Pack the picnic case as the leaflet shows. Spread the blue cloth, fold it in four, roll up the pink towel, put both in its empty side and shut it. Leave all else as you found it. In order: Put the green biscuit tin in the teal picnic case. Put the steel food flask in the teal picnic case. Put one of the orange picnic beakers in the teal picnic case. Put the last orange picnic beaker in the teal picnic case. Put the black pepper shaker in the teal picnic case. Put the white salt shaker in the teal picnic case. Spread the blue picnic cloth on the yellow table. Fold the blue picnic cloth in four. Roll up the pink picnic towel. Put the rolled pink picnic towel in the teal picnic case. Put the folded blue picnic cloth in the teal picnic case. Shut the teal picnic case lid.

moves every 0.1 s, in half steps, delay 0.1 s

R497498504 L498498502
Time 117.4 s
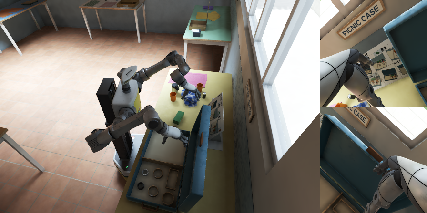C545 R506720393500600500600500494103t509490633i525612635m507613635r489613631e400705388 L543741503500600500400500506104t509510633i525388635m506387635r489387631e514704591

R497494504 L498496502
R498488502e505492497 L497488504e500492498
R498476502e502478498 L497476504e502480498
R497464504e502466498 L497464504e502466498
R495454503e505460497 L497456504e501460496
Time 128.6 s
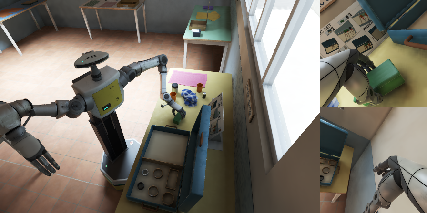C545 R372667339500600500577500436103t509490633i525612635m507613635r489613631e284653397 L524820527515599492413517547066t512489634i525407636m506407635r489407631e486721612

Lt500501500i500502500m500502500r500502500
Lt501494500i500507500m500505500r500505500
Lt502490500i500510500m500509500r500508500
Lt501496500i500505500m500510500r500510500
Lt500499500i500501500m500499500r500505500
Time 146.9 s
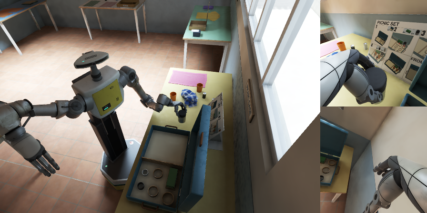C545 R372667339500600500577500436103t509490633i525612635m507613635r489613631e284653397 L528784501535587465428500431060t512487634i525412636m507409635r489416631e451795556

L479498392498522500500t502469494e519500438
L479498392498522500500t502469494e517498438
L479498392498522500500t502469494e517494438
L479498390498522500500t502469494e515492435
L479500392498522502500t502469494e515490435
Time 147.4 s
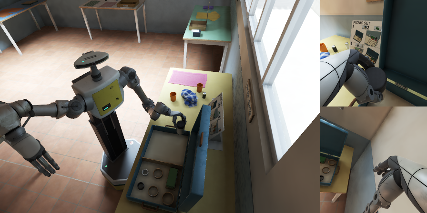C545 R372667339500600500577500436103t509490633i525612635m507613635r489613631e284653398 L523785471528587458416501446060t512487634i525412636m507409635r489416631e456795540

L479500392500522502500t502469494e515488435
L479500392500522500500t502469494e513486435
L479500392498522500500t502469494r500502500e511484435
L477500392498522500500t501469494e511484437
L477498392498520500500t501469494e528474443
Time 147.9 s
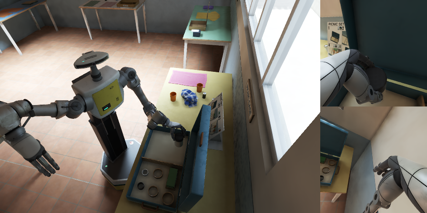C545 R372667339500600500577500436103t509490633i525612635m507613635r489613631e284653398 L518785445520587455408501461060t512487634i525412636m507409635r489416631e459792524

L477498390498520500500t501469494e555462455
L477500392498522502500t501469494e576450462
L477500394498522502500t501469494e571446457
L477500394498522502500t501469494e560444448
L473498391498522502500t501469494e551440440
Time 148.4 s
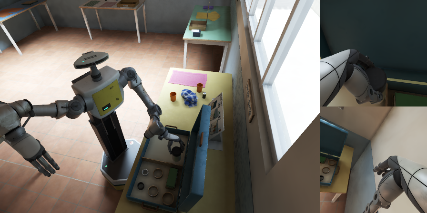C545 R372667339500600500577500436103t509490633i525612635m507613635r489613631e284653398 L511786413510587452402500480060t512487634i525412636m507409635r489415631e472782511

L475496393498522502500t501469494e539440437
L475494393498522500500t501469494r501503500e516446430
L475494393498522500500t501469494e497454423
L473494393498520502500t501469494e487456419
L473496393498520502500t501469494e481452419
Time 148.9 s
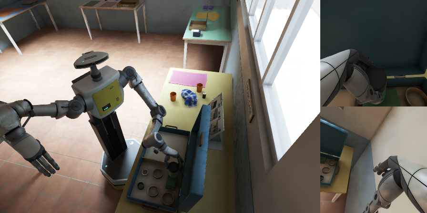C545 R372667339500600500577500436103t509490633i525612635m507613635r489613631e284652398 L505787386502587451400501498060t512487634i525412636m507409635r489415632e479768494

L471500393498522500500t501469494e475448420
L470506395498524500500t501469494e469448421
L471520405498522500500t501469494e464450426
L475530422498520502500t501469494e473448436
L485532451498514502500t501469494e487456460
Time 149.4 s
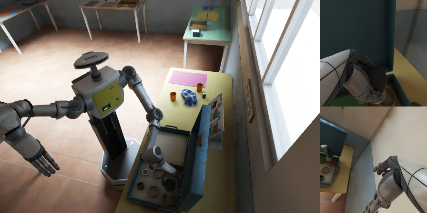C545 R372667339500600500577500436103t509490633i525612635m507613635r489613631e284653398 L496789356491587452402500519060t512487634i525412636m507409635r489415632e472756474

L497528481t501469494e497474479
L502516500t501469494e499488492
Lt501469494e499494496
Lt501469494
Lt501469494
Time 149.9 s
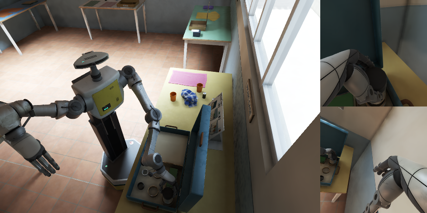C545 R372667339500600500577500436103t509490633i525612635m507613635r489613631e284652398 L494795348487587452403500525060t512487634i525412636m507409635r489415632e471750469

L499498504t501469494
Lt501469494
L499496506t501469494
Lt501469494
L499494506t501469494
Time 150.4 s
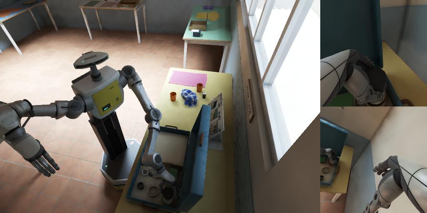C545 R372667339500600500577500436103t509490633i525612635m507613635r489613631e284652398 L494796348487587452403500525060t512487634i525412636m507409635r489415632e471750469

Lt501469494
Lt501469494
Lt501469494
L499498504502500500500t501469494
L501500504504500501500t501469494
L501504504504500499500t501469494
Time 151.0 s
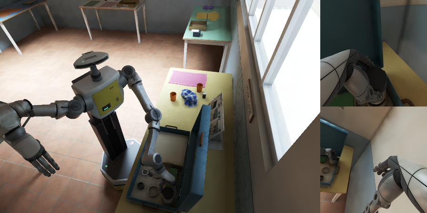C545 R372667339500600500577500436103t509490633i525612635m507613635r489613631e284652398 L494796349487587453403499525060t512487634i525412636m507409635r489415632e471750469

L499506504t501469494e497490492
L497506504t501469494e501490494
L499506506t501469494e501492492
L501506506t501469494e497494494
L501506504t501469494e495496493
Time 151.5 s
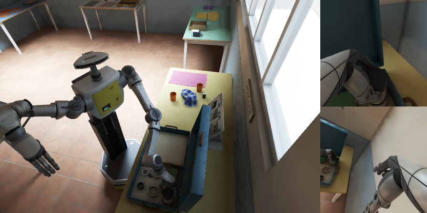C545 R372667339500600500577500436103t509490633i525612635m507613635r489613631e284653398 L494799349488588454403499525060t512487634i525412636m507409635r489415632e472748468

L499506504t501469494
L497506504t501469494
L499506504t501469494
L499508506t501469494
L499508506t501469494e497492494
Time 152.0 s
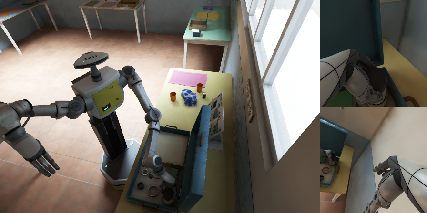C545 R372667339500600500577500436103t509490633i525612635m507613635r489613631e284653398 L494801349488588454403499525060t512487634i525412636m507409635r489415632e471749468

L497506504t501469494e499486492
L499504504t501469494e499488492
L501506506t501469494
L501506504t501469494
L499506504t501469494
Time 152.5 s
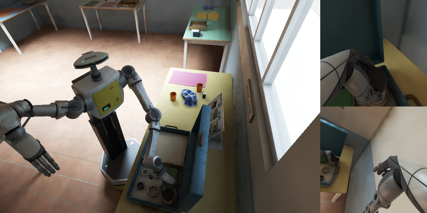C545 R372667339500600500577500436103t509490633i525612635m507613635r489613631e284652398 L494804349488588454403499525060t512487634i525412636m507409635r489415632e471748468

L497504504t501469494e493494491
Lt501469494
Lt501469494
Lt501469494
Lt501469494
L499500504t500484498i499508499m500506499r500502500
Lt500499500i500500501m500501500r500500501
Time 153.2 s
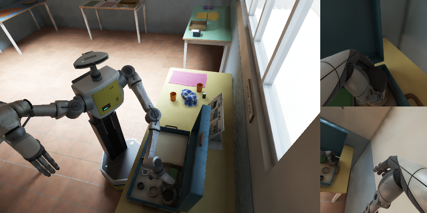C545 R372667339500600500577500436103t509490633i525612635m507613635r489613631e284652398 L494805349488588454403499525060t512487634i525412636m507409635r489416632e471747467

Lt500501500i500499500m500499500r500499500
Li500499500m500499500
Lm500499500r500498499
Lt500500499i500499500m500498500r500498500
Lt499504500i500495500m500495500r500495500
Lt499508500i500491500m500492500r500489500
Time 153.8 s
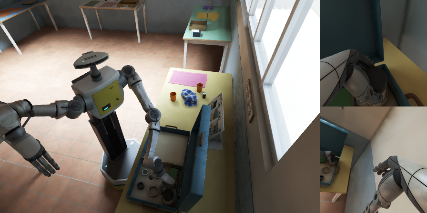C545 R372667339500600500577500436103t509490633i525612635m507613635r489613631e284653398 L494806349488588454403499525065t512490634i525410636m507407635r489413631e471747467

Lt499508500i500491500m500492500r500488500
Lt499504500i499496500m500496500
Lt500501500m499500500
Lm500502500
L501488506t500499500m500502500
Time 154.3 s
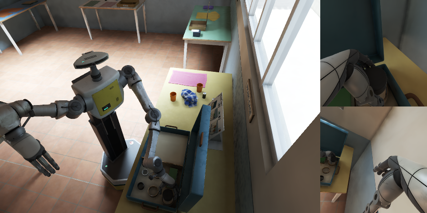C545 R372667339500600500577500436103t509490633i525612635m507613635r489613631e284652398 L494806349488588454403499525082t511498634i525401636m506399635r489400632e471747467

L503470510
L504450515t499504500i500495500m500496500r500495500
L503432519
L511432540502496502500e550484529
L518448573502490502500e565498554
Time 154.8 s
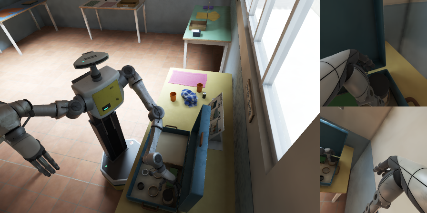C545 R372667339500600500577500436103t509490633i525612635m507613635r489613631e284652398 L495795352488588454403500524088t510501634i525396636m507397635r489396632e477746471

L524472602504484503500e565514572
L526494615504482503500e555526580
L526508617504482503500e543532581
L526516617504482503500e537532582
L524516616506482503500e531528581
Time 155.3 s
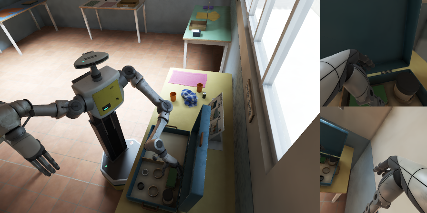C545 R372667339500600500577500436103t509490633i525612635m507613635r489613631e284653398 L501791375493588454401498512089t510502634i524396636m507397635r489396632e492750490

L524516616506482503500e527526583
L524514616504482503500e525524584
L524514618504482503500e520522586
L524512618504482503500e516520585
L522512618506482503500e514516585
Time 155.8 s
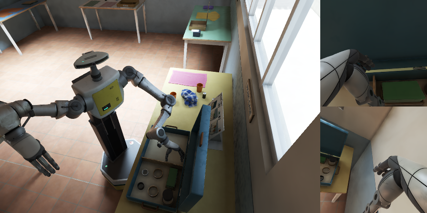C545 R372667339500600500577500436103t509490633i525612635m507613635r489613631e284652398 L507794404498590456400496495089t510502634i524396636m507397635r489395632e500757512

L522512616506480503500e510514584
L522510616504480503500e506510586
L522512618504482503500e504506589
L520512618504482503500e501504591
L520510618504480501500e497502591
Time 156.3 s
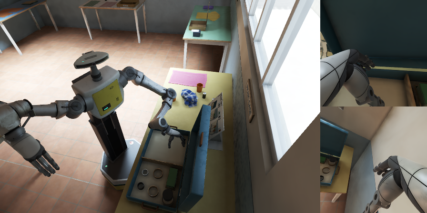C545 R372667339500600500577500436103t509490633i525612635m507613635r489613631e284653398 L513797437504591459403494477089t510502634i524396636m507397635r489395632e502760536

L520510618504480501500e495498590
L520510618504480503500e493492592
L518512618504480503500e489488593
L518510620504480503500e485484593
L516508619504480503500e483478593
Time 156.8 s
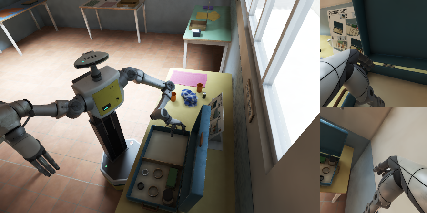C545 R372667339500600500577500436103t509490633i525612635m507613635r489613631e284653398 L518799466510592462408494461089t510502634i524396636m507397635r489395632e500758560

L516506619504480501500e483472591
L514506617504480501500e480468588
L514506615504480501500e478464586
L516504615506478503500e476458582
L514504615506478503500e475454577
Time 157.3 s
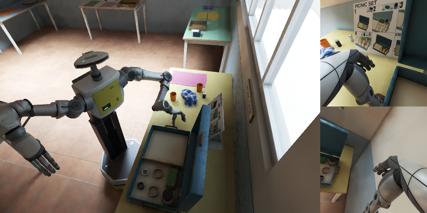C545 R372667339500600500577500436103t509490633i525612635m507613635r489613631e284653398 L522801494515593466416494446089t510502634i524396636m507397635r489395632e495751585

L514504617506478501500e473448577
L512504617506476501500e474444571
L512502617504476501500e475434565
L510500615504476501500e465444564
L506498614506478501500e446468567
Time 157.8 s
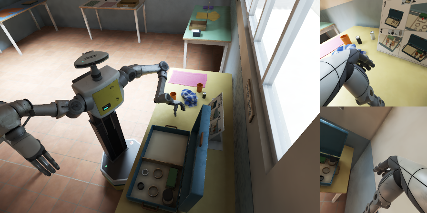C545 R372667339500600500577500436103t509490633i525612635m507613635r489613631e284653397 L526802527520594474430495429089t510502634i524396636m507397635r489395632e488736605

L504494616506478501500e430488565
L502492617506478501500e420496566
L498490617504478501500e411506558
L494488616506476501500e416500553
L492488618506476501500
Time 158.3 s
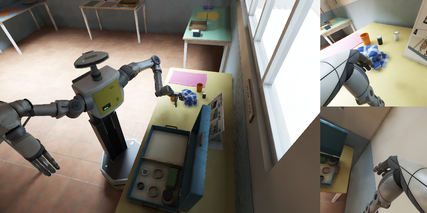C545 R372667339500600500577500436103t509490633i525612635m507613635r489613631e284653397 L527801557522596481445496417089t510502634i524396636m507397635r489395632e470730621

L488490617506476501500
L480490612506478501500e428478538
L473486609506476503500e412502536
L457482603504476501500e395524530
L439476590504476499500e384536522
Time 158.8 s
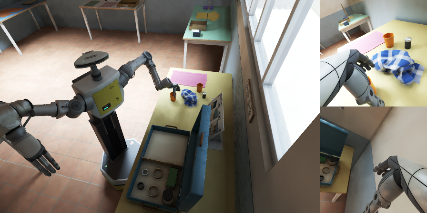C545 R372667339500600500577500436103t509490633i525612635m507613635r489613631e284653397 L523798583523597489461498408089t510502634i524396636m507397635r489395632e450725632

L438484566504480499500e400542510
L457502534502486498500e441534500
L481514509e476522497
L494510499
L500504500
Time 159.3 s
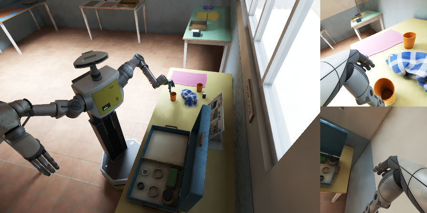C545 R371667339500600500577500436103t509490633i525612635m507613635r489613631e284653397 L512796597525596494475500403089t510502634i524396636m507397635r489395632e430732635

hold
hold
hold
L498498500
L498498498
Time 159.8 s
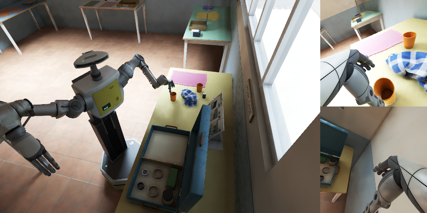C545 R372667339500600500577500436103t509490633i525612635m507613635r489613631e284653397 L512797598525597494475500403089t510502634i524396636m507397635r489395632e430732635

hold
hold
hold
L500512498
L501526494
L503540492
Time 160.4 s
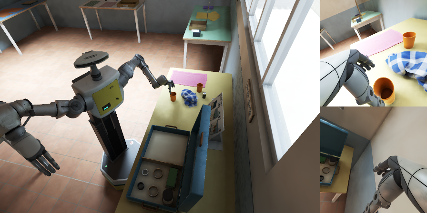C545 R372667339500600500577500436103t509490633i525612635m507613635r489613631e284653397 L512797597525597494475500403089t510502634i524396636m507397635r489395632e430733635

L505548493500498502500t500499500m500502500r500501500e514526490
L509550495t501496500i500503500m500505500r500504500e516526488
L511546495e512524490
L508536497t501496500i500503500m500504500r500504500
L504526499t500497500i500503500r500503500
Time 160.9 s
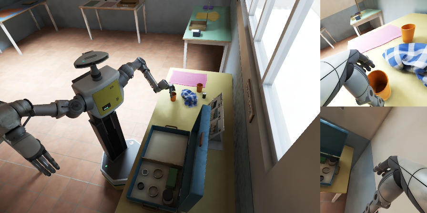C545 R372667339500600500577500436103t509490633i525612635m507613635r489613631e284653397 L514809595524597494476500403082t511498634i524399636m507401635r489399632e433740632

L502514500
Lt499500500i500499500
Lt500495500i501500500m500502500
Lt500499500i500499500m500501500
Lt501497500i500503500m500504500r500504500
Lt501495500i500507500m500507500r500507500
